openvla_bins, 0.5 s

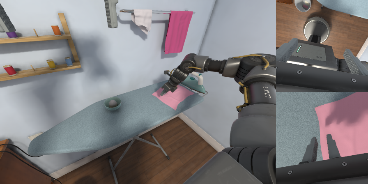R 184 10 754, -29 56 78, 74 -39 55, 23. L -93 -94 133, 0 81 58, 88 -28 39, 110. Camera 1391, 0 -81 -58

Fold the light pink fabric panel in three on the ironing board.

121 136 141 128 128 128 54 128 128 128 128 128 128 255
